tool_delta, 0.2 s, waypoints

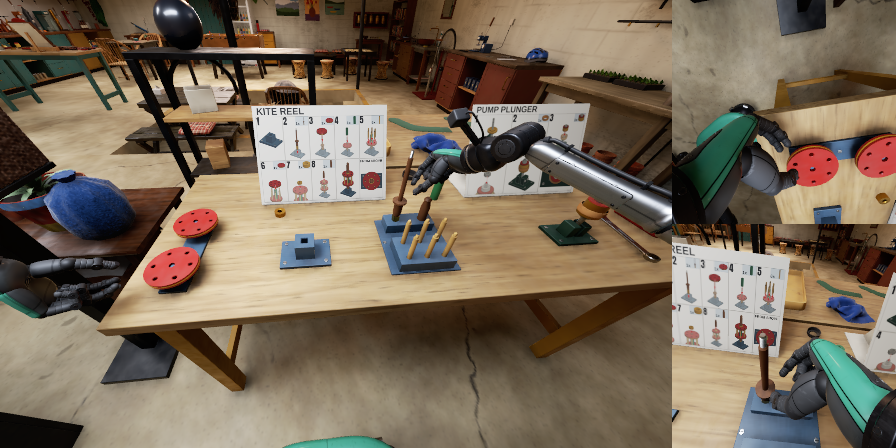R 208 310 484, -50 87 6, 13 0 99, 15, tips 15 24 124, 16 63 124, 6 43 73, -10 40 65, -21 39 59. L -441 383 256, 74 42 53, 34 -91 25, 33, tips 15 -22 124, 24 -70 125, 6 -71 125, -10 -40 66, -21 -39 59. Base. Head -5 32. Camera 1247, 1 68 73, 100 -2 0

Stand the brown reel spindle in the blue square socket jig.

R514500514499501500501t500501501i499506501m500500501r500500501l500499500 L500500500499500500494t500494499i499504499m500503499r500500500l500499500 B500500501 E501499
